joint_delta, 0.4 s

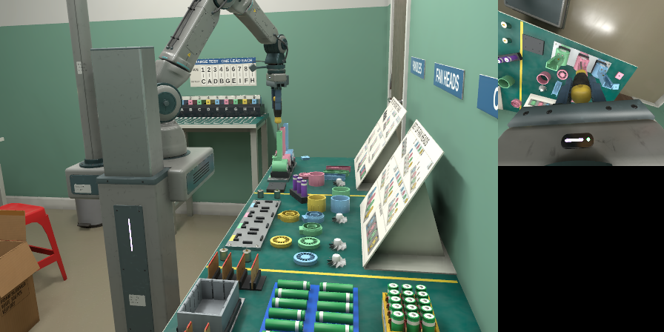R joints 50 29 22 97 -12 57 -139, 490 -290 1060, 0 1 -100, 91 42 0, 31. Torso joints 582. Base. Camera -1285 -548 1285, 95 20 -24, 20 -98 -4

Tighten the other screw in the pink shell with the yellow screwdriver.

R550516566501458504227469 B500500500
